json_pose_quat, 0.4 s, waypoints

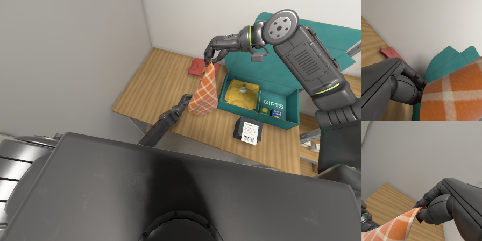R 489 -23 1174, -5 33 -94, 25 92 31, 0, tips 11 37 104, 19 41 105, 5 42 106, -10 38 102, -23 40 92. L 498 -12 939, 27 -96 10, -96 -27 0, 0, tips 12 -30 106, 18 -43 106, 3 -41 106, -11 -44 102, -24 -41 92. Base. Camera 112 9 1490, 40 7 -91, 18 -98 0
{"right": {"position": [0.489, -0.023, 1.174], "rotation": [0.044, -0.119, -0.978, -0.166], "gripper": 0.000, "thumb": [0.011, 0.037, 0.104], "index": [0.019, 0.041, 0.105], "middle": [0.005, 0.042, 0.106], "ring": [-0.010, 0.038, 0.102], "little": [-0.023, 0.040, 0.092]}, "left": {"position": [0.498, -0.012, 0.939], "rotation": [0.448, 0.535, -0.404, 0.592], "gripper": 0.000, "thumb": [0.012, -0.030, 0.106], "index": [0.018, -0.043, 0.106], "middle": [0.003, -0.041, 0.106], "ring": [-0.011, -0.044, 0.102], "little": [-0.024, -0.041, 0.092]}, "base": [0.000, 0.000, 0.000]}

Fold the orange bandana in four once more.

{"right": {"position": [0.489, -0.022, 1.174], "rotation": [0.044, -0.119, -0.978, -0.165], "thumb": [0.016, 0.060, 0.093], "index": [0.015, 0.027, 0.098], "middle": [0.004, 0.033, 0.101]}, "left": {"position": [0.500, 0.013, 0.946], "rotation": [0.460, 0.533, -0.445, 0.553], "thumb": [0.016, -0.060, 0.092], "index": [0.016, -0.029, 0.099], "middle": [0.004, -0.034, 0.102], "ring": [-0.011, -0.039, 0.102], "little": [-0.023, -0.040, 0.092]}}
